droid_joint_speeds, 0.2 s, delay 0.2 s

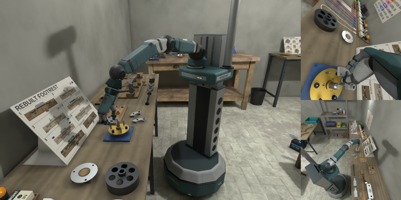R joints -5 69 43 38 -14, 814 79 99, -10 -15 -98, 95 28 -14, 22, tips 16 14 126, 21 51 124, 7 51 122. Torso joints 699. Base. Camera 1105 767 508, -57 -72 -39, -77 63 -4

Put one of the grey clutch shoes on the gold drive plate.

[0.00, 0.01, -0.01, 0.00, 0.00, 0.93, 0.000, 0.000, 0.000, 0.000, 0.000, 0.000, 0.000, 0.000, 0.000, 0.000, 0.000, 0.000, 0.00]
